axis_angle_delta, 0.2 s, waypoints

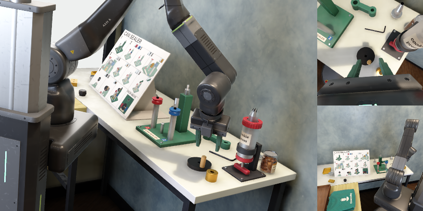R 111 -509 92, 39 -6 -92, -13 -99 1, 52. Base. Camera -1194 -546 642, 93 15 -33, 21 -97 14

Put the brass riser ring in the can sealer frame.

position: -1.9 0.0 -0.6; rotation: -0.11 -0.39 -0.91 15.3
base: 0.0 0.0 0.0
